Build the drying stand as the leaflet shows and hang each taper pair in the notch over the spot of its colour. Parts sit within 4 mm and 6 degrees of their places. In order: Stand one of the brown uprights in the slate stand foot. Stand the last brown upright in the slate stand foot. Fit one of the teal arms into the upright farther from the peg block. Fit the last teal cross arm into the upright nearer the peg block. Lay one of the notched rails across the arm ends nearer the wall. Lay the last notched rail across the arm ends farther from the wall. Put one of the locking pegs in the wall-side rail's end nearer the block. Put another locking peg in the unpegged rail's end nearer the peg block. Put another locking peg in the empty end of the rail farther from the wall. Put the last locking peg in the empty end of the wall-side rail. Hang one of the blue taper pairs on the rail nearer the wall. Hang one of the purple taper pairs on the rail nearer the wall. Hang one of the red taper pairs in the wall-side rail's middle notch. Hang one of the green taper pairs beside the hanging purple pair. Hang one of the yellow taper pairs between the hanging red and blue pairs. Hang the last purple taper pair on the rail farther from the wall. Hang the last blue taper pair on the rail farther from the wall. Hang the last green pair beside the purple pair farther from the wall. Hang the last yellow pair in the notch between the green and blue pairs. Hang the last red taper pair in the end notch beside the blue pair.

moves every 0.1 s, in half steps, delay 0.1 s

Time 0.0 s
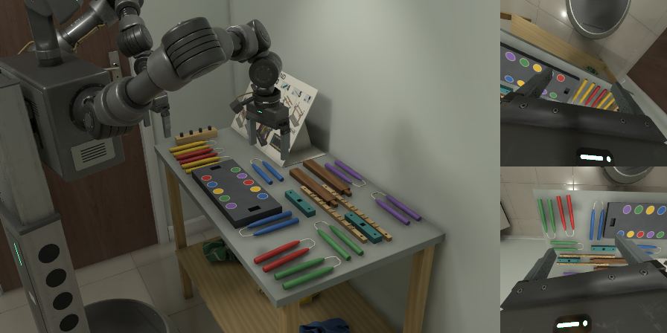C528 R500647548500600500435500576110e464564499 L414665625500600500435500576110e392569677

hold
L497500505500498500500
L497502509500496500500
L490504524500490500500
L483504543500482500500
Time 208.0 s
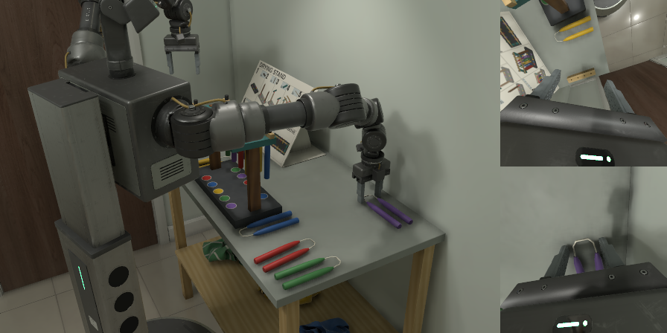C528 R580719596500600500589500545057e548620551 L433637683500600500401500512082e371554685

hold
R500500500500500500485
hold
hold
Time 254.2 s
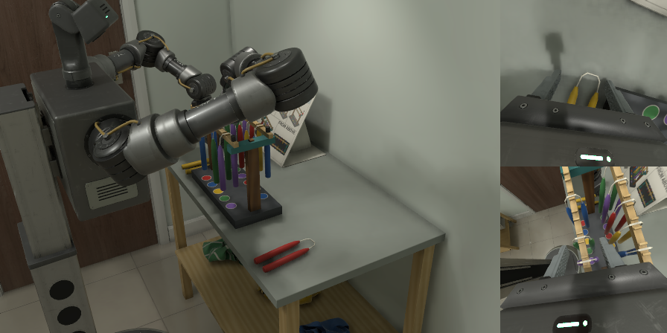C528 R470646590476578558592500538058e509580494 L463718676526595515552500414081e402617694

R585464435477548492500e464440448 L499504498
R591486433474552495500e468452464
R586504439474550497500
R574518449477544499500
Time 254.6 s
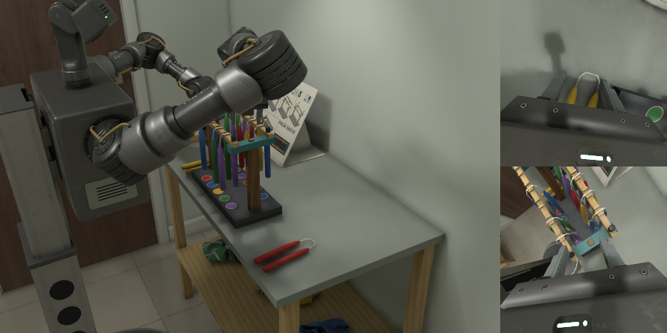C528 R488639576497587549600501504058e502569482 L463719676526595515552500414055e402619694

R558522458480536502500
R543520468484528503500
R529514479490518501500
R517510487494510500500
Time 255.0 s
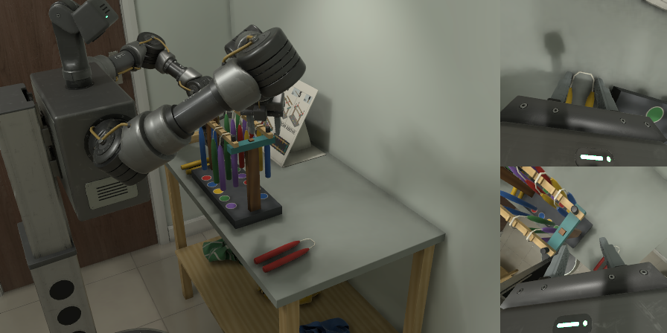C528 R500643568506593536598501479058e501567481 L463719676526595515552500414043e402619694

hold
R501502498
hold
hold
L500492500499500502500
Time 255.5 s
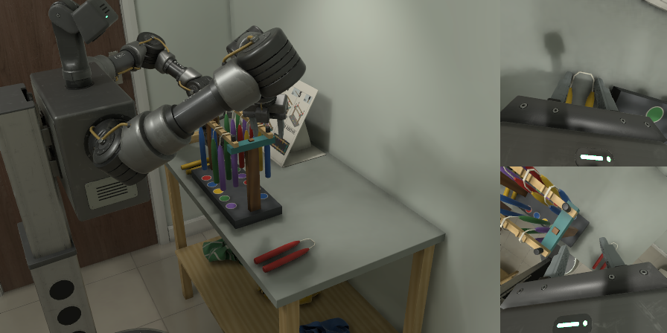C528 R501645566508594534597501476058e501567482 L463719676526595515552500414043e402619694

L496480501497500505500
L492460500494500508500
L485442498491500513500
L475432495492500515500
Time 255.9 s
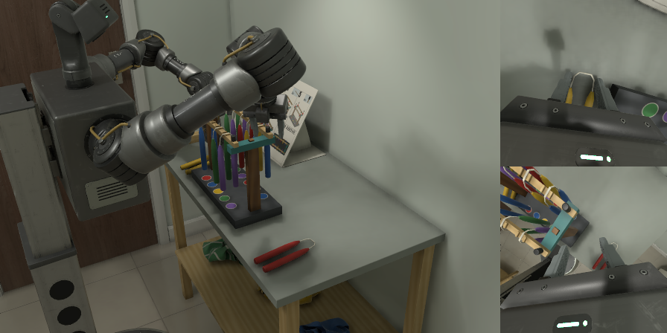C528 R501645566508594534597501476058e501567482 L462714676522597513552500414044e402616694

L468428491491500517500
L461430487489500518500
L457436483489500518500e487452498
L457448483492500515500e487458498
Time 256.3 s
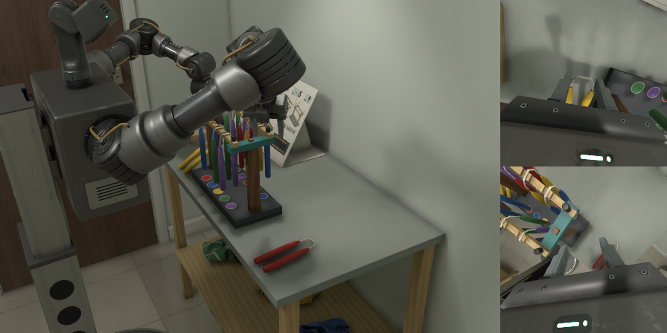C528 R501645566508594534597501477058e501567482 L456699674511599506552500414044e399605695

L462460484493500512490
L471474488495500510490
L483486493495500506490
L493494496
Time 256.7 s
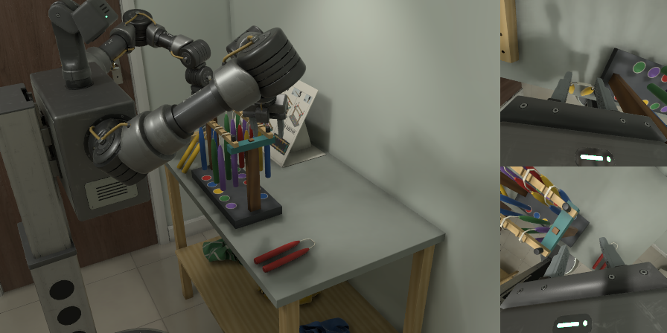C528 R501644566508594534597501477058e501567482 L448690671502600501552500414043e396599695

L498498499
hold
hold
R505502496500502500500 L500494500
R512506490 L500486500
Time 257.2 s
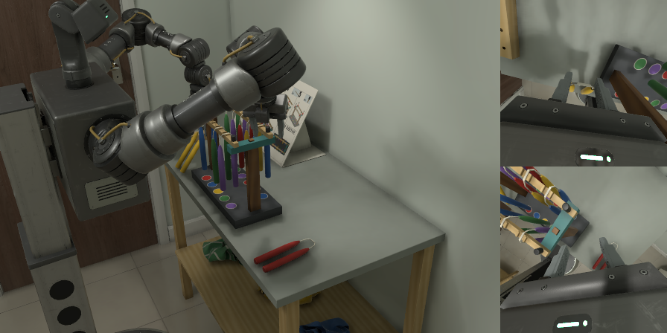C528 R501645566508594534597501477058e501567482 L447689671501600500552500414042e395598695

R523518480498506501500 L499470498
R538532468494512502500e507514488 L499452498502504499500e493458492
R555558452489524503500e512522492 L499422496503512497500e483432484
R563582444485534505500 L496394493505520494500e468420483
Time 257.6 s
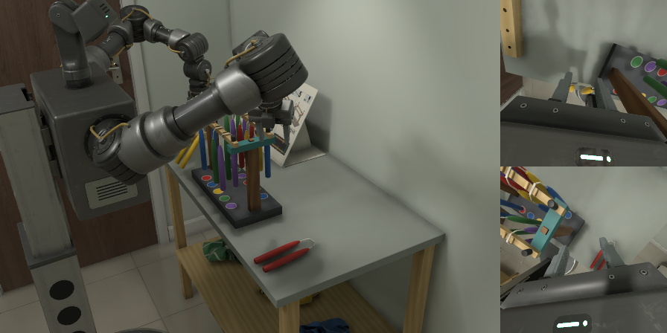C528 R506648562509594532596501471058e502570479 L446683671501600500551500414042e394593694

R559598445481542508500 L492378486503528491500e453410476
R550604450480548510500 L489370478505534488500e443412475
R541608456480550510500 L487372470506540484500e439428478
R535612462481548512500 L487376464505546482500e431428473
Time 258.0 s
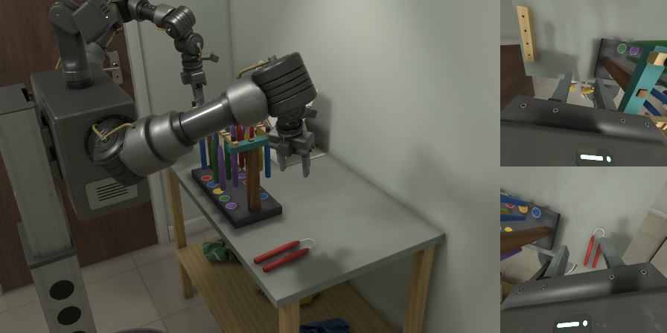C528 R519669550510598516583501444058e508579481 L445658668509600503532500405042e384575690

R528614469485544513500 L491382455503548480500e431436471
R523614472489538512500 L494386445501550481500e436454475
R515596481492526509500 L498390436498552480500e444468481
R506572492495516506500e514560512 L503396432496552478500e457482490
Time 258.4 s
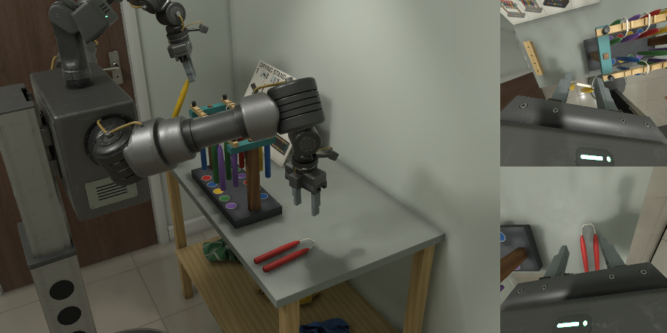C528 R525694543503600502560500420058e514594489 L443631658524597500497500400042e369562684

R501550498e511552503 L505400427494552479500e473490493
R500534500e506536498 L510406422492552479500e485490492
R501520502 L519410411490554480500e499488490
R500512500 L528420404488554481500e516488489
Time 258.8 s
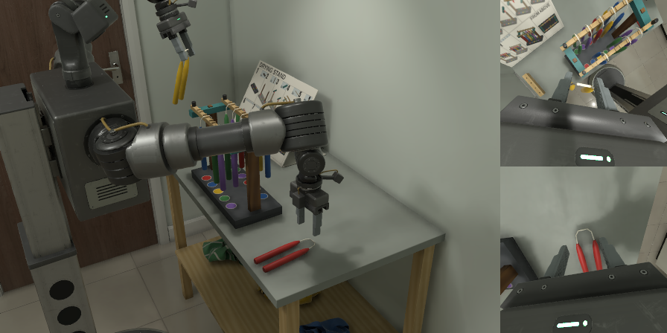C528 R526706542500600500554500416058e516605490 L443610642536592484459500409042e362558682

L539438399486554481500e536494494
L547458398485552484500e553498497
L554486407483546486500e568508498
L556510416484540490500
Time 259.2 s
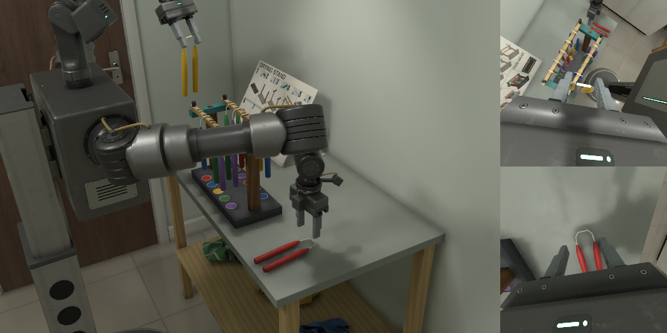C528 R526708542500600500554500416058e516606490 L450596621537584461426501432042e369556679

L548532436487530491500
L537546456490522495500
L520544477493514498500
L508534493496508499500
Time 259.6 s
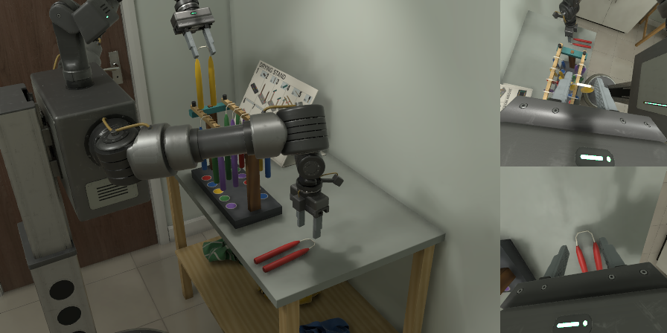C528 R526708542500600500554500416058e516606490 L460601606530578445412500452042e384560680

L502520499498502499500
L500514500
hold
hold
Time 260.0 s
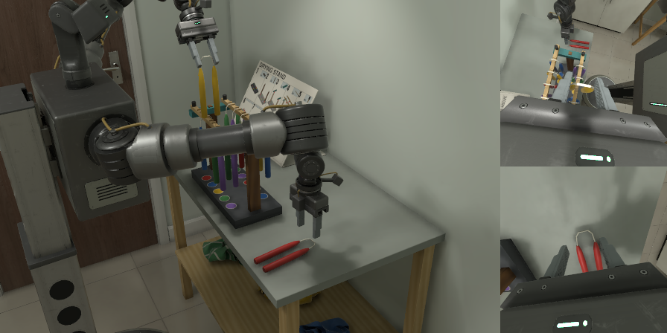C528 R526708542500600500554500416058e516606490 L461606605529577443410500455042e387563682

hold
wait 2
L499502498502500499500
L499508498504502499500
L501524498504502501500
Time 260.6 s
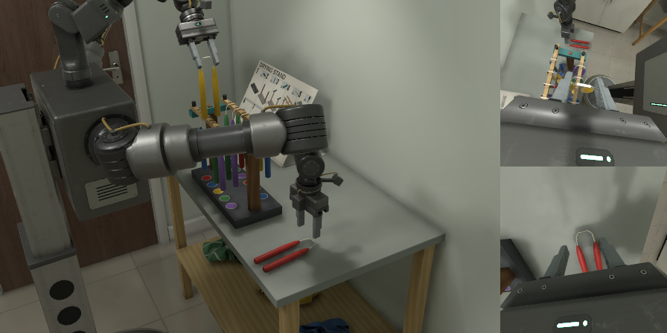C528 R526708542500600500554500416058e516606490 L461607605529577443411500455042e387563681

L501538498504502501500
L502552499
R500500500 L500564500e510520512
L499580502
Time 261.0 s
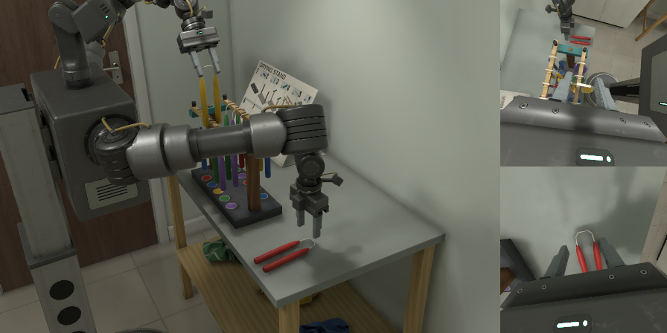C528 R526708542500600500554500416058e516606490 L462615604528579445410502457042e390565682

L498592501
L500598500
L501600502
L499598502e527550515
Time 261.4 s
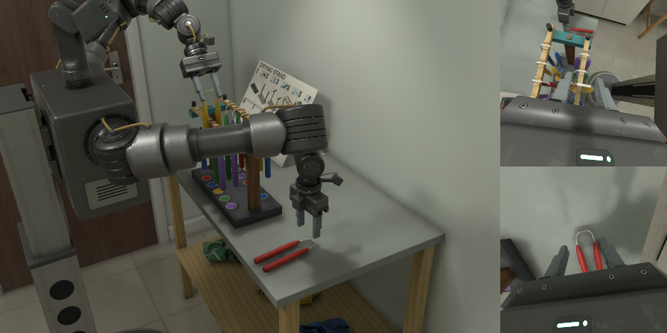C528 R526708542500600500554500416058e516606490 L462634604528579445410502457042e395574686

L498590501e526546511
L499566498e523536506
L498540499e512524505
L498520501e505512503
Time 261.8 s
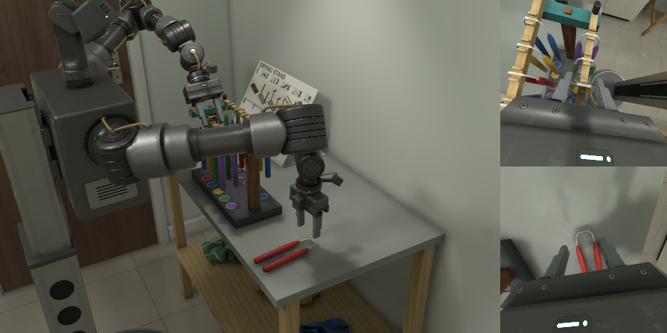C528 R526708542500600500554500416058e516606490 L462653605528578445410502457042e400584688

L500512500e502506501
hold
hold
hold
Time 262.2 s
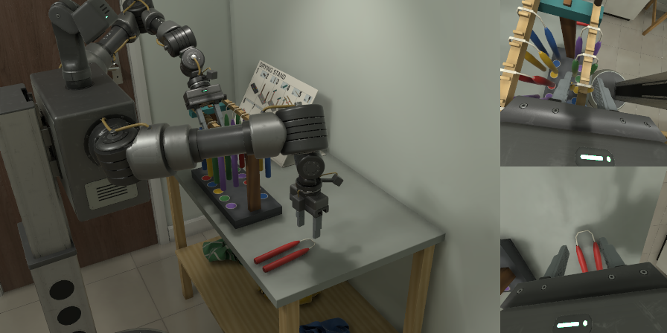C528 R526708542500600500554500416058e516606490 L462656604528579445410502457042e401586688

L500500500
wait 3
L500500500500500500516
hold
hold
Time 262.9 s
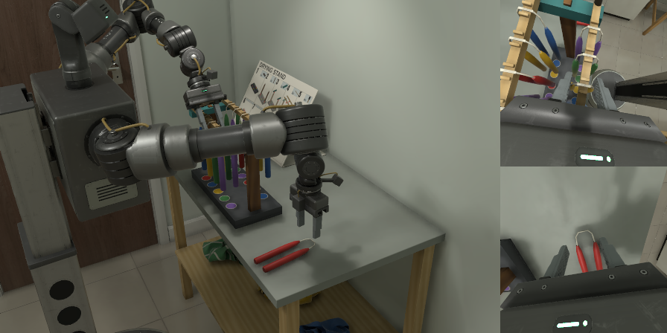C528 R526708542500600500554500416058e516606490 L462656605528579445410502457042e401586688

hold
hold
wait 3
R500508500 L499496502
R499516498 L496490507
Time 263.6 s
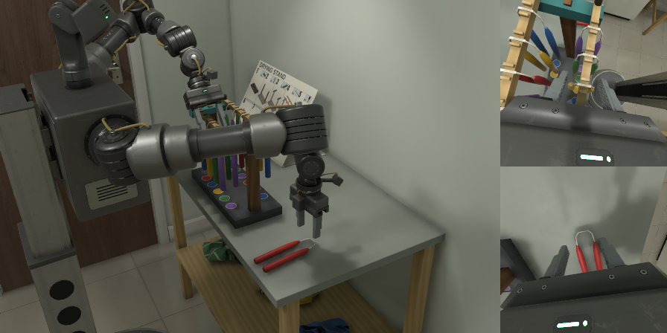C528 R526708542500600500554500416058e516606490 L462656605528579445410502457058e401586688

R499528498 L491480513
R501538498 L489472520
R499540498 L485462527
R500534500 L480454537
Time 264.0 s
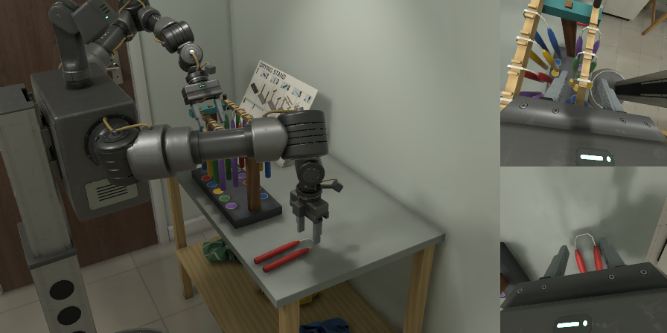C528 R526714541500600500554500416058e517610491 L460652607528579445410502457058e397584690

R500522500 L469444555
R500514500500500500483 L456436576e400484522
R498504501 L445436594e387492521
R498500501 L438438606e384504518
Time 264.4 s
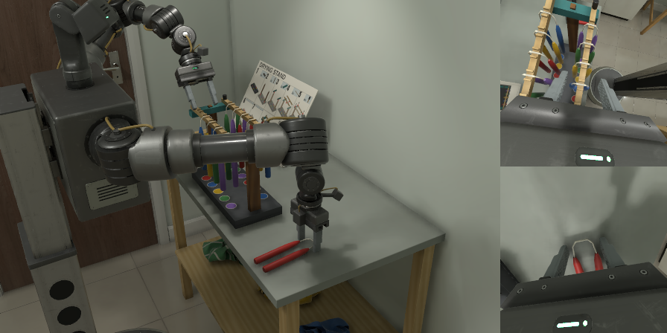C528 R527719541500600500554500416058e517614492 L454641619528578445410502456058e381581694

L435444611e393510511
L439450610e407510505
L447458595
L458466575
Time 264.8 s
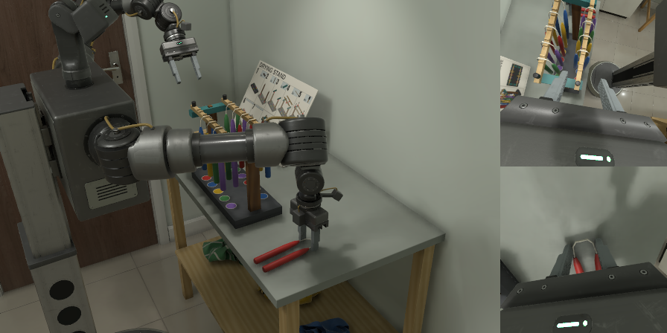C528 R526719542500600500554500416043e517614492 L441628643529578445410502456058e357583697

L472476552
L483484534
L491492519
L495496510
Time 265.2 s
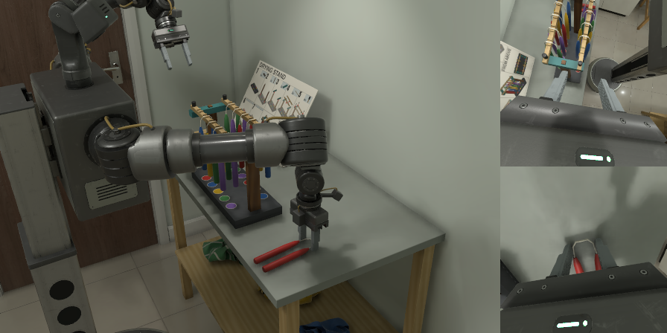C528 R526719542500600500554500416043e517614492 L434622656528578444410502457058e350583696

L497498505
hold
hold
hold
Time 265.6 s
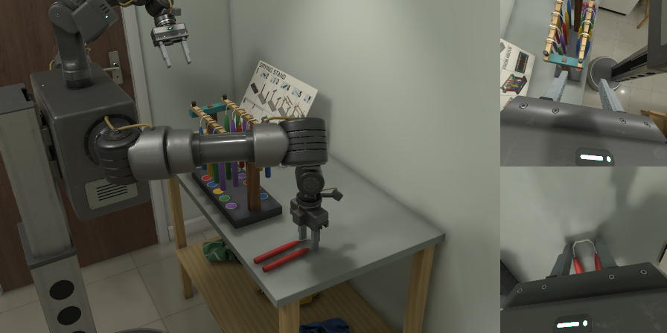C528 R526719542500600500554500416043e517614492 L433621657528579445410502457058e350583696

R499490498
R498478499
R493458496
R487442491
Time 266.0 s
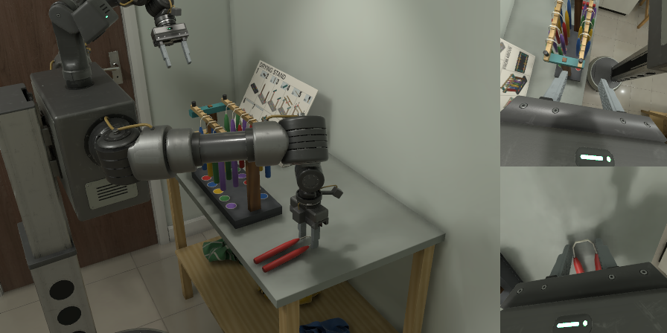C528 R526716541500600500554500416043e517613491 L433622657528579445410502457058e350583696

R481430487
R474426483e491448476
R466430479498500501500e489448472
R461436474e488456468
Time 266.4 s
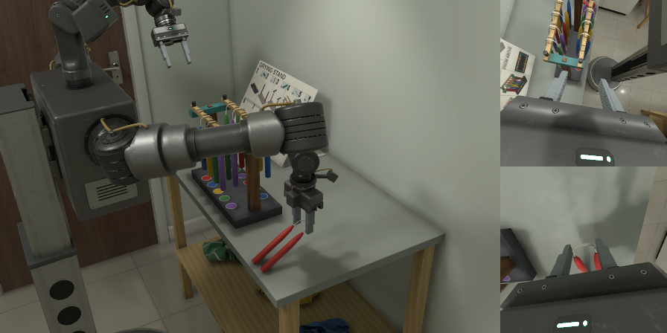C528 R521701538501600500554500416043e516603486 L433621657528579445410502457058e350583696

R462448476e488464468
R466460479500500500490
R476474484501500502490
R486484489499500502490
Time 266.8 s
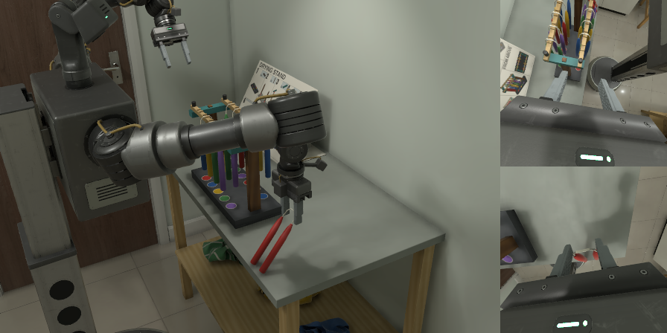C528 R513690533501600500554500416043e513595479 L433622657528579445410502457058e350583696

R492494494 L500500500
hold
hold
hold
R500494500
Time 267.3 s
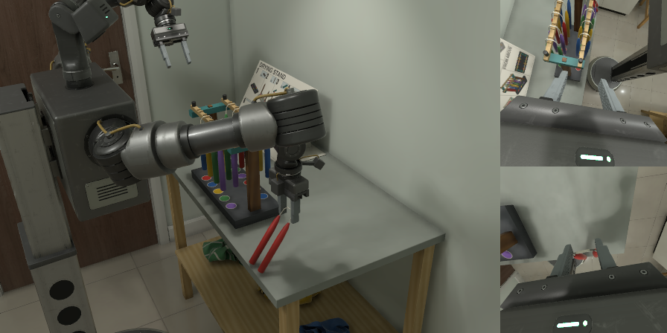C528 R512689532500600499554500416042e512594478 L433622657528579445410502457058e350583696

R500486500
R500472500502500499500
R501458502503500497500
R500430506505500490500
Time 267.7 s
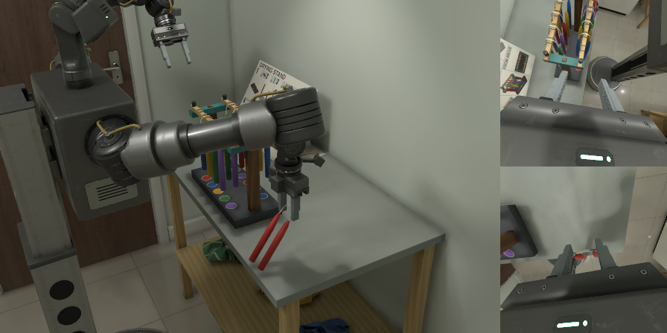C528 R512686533500600500554500416042e512592477 L433622657528579445410502457058e350583696

R498404513510498484500e473438481
R493388525514494477500e468430476
R489382534519488471500e463432475
R487384541524484468500e462438476
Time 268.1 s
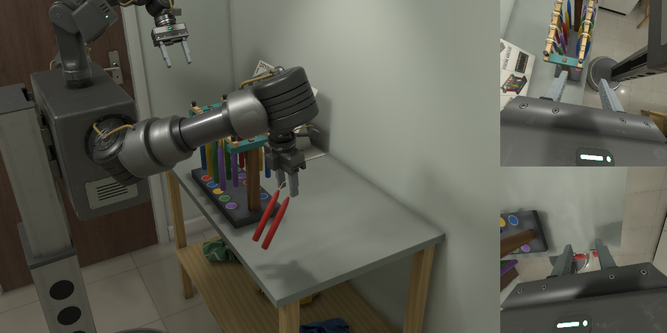C528 R512667536512599508556500417042e506580472 L433621657528579445410502457058e350583696

R485388548526482469500e462444478
R483394553527480471500e464452484
R478394559527478471500e467458487
R471394565526474476500e470464490
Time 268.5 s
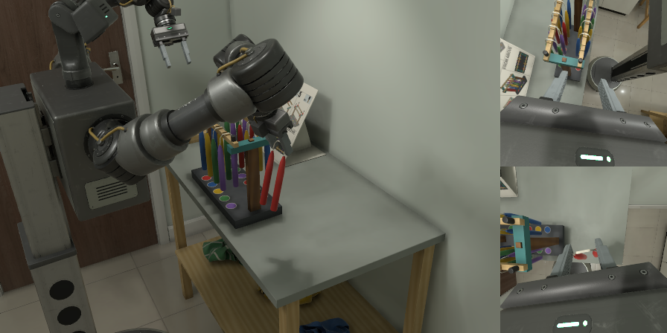C528 R509642546533590529566500425042e498568468 L433622657528579445410502457058e350583696

R467394572523470479500e474466495
R462398576517468487500e478466509
R456400582509466495500e480466523
R450406586504462499500e484468536
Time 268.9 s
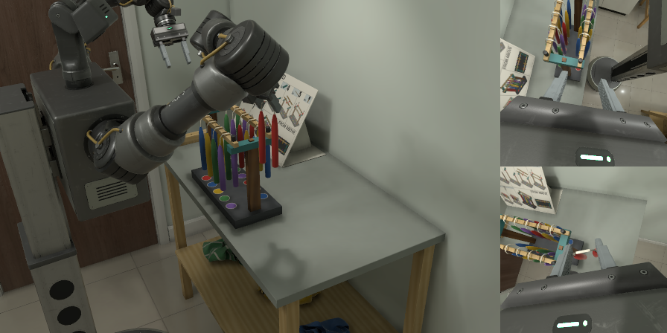C528 R502619561537578550581499441042e492559468 L433621657528579445410502457058e350583696

R445414589502458499500e487470548
R442422592500456500500e490472557
R436430594500456500500e488476566
R431442598502454501500e489480576
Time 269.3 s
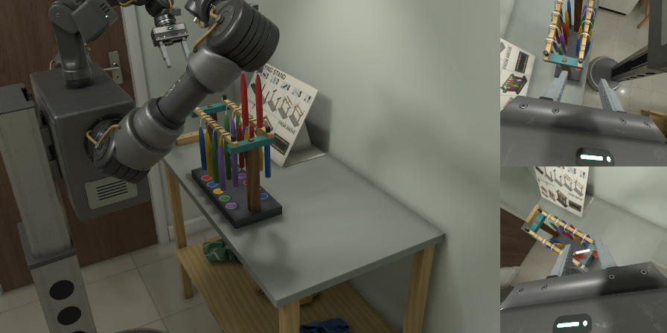C528 R490600581520578560595499468042e489552479 L433621657528579445410502457058e350583696

R427456599502454501500
R423470600502454499500
R418484602500456500500
R415500599500458500500
